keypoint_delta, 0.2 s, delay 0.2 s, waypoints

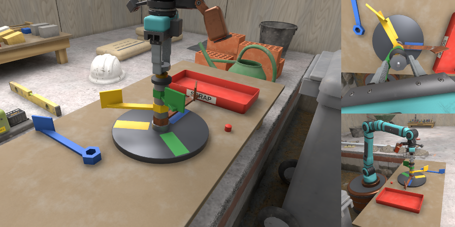R -15 212 606, 0 100 0, 31 0 95, 56. Base. Camera 618, 2 50 86, 100 -3 0

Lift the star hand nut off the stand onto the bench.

R500500501515500544485500453 B500500500
